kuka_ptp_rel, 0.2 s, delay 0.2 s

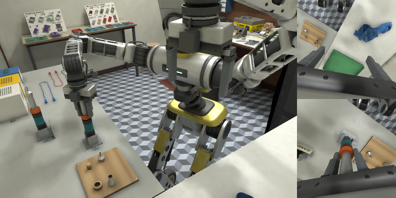R joints 112 54 -102 112 -75 91 -148, 402 -218 149, 0 0 -100, -42 91 0, 37. L joints -24 143 56 80 -43 111 -144, 380 244 409, 0 0 -100, 0 100 0, 110. Torso joints 325. Base. Camera 745 444 614, -63 -59 -51, -66 75 -5

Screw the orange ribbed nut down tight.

R: PTP_REL {A1 1.75, A2 -0.28, A3 -2.37, A4 0.05, A5 0.61, A6 -1.24, A7 22.17}
R: GRIP(26.3)
L: PTP_REL {A1 -0.02, A2 -0.10, A3 -0.03, A4 0.22, A5 -0.04, A6 -0.14, A7 0.06}
SET_torso({t1 0.9})
